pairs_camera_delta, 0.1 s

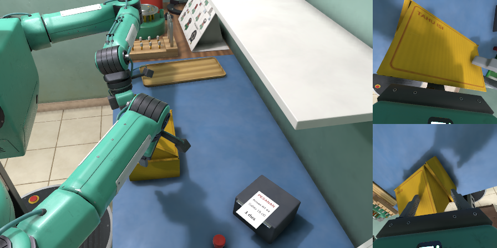R -97 65 830, -9 41 91, -33 85 -42, 83. L -157 10 922, 22 88 42, 32 34 -88, 0. Base. Camera 706, 1 -76 -65

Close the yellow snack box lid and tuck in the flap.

R: position x=-5 y=+9 z=+6 rotation rx=-0.4 ry=-0.3 rz=+0.0 grip=-1 | L: position x=-5 y=+3 z=+1 rotation rx=+0.1 ry=+0.0 rz=-0.1 | base forward=+0 left=+0 turn_left=+0.0
